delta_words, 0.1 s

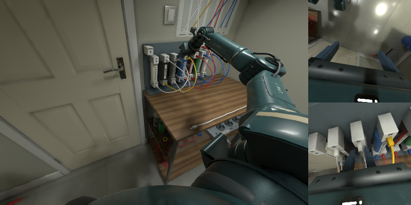R 177 180 735, -32 64 69, 91 1 42, 26. L -466 249 -72, 0 100 0, -83 1 -55, 110. Base. Head -34 38. Camera 458, 0 62 79, 100 0 0

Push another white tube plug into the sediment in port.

R right 15 near 41 ccw 5 L right 0 B500500500
